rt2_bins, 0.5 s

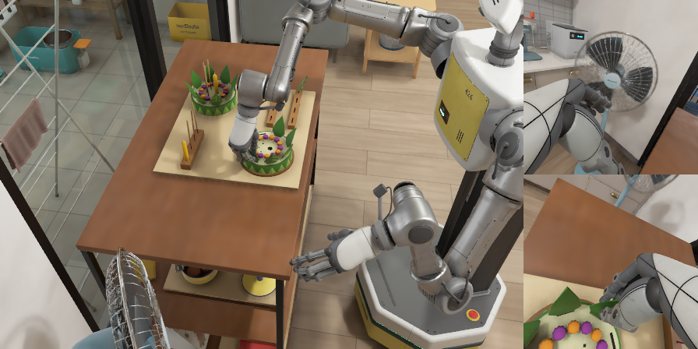R 681 -123 94, -20 -25 -95, 64 70 -31, 3, tips 17 42 134, 26 60 136, 7 61 135, -10 43 70. L 601 342 229, 50 -53 -68, -78 -62 -9, 104, tips 9 10 133, 25 -112 135, 7 -113 135, -11 -113 131. Camera 793 961 1155, -9 -68 -73, -99 16 -3

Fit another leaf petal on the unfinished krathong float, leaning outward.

0 128 128 125 128 128 128 240 128 125 128 128 131 129 128 130 128 128 128 128 128 128 128 128 128 128 0 128 128 128 128 128 128 128 128 128 128 128 128
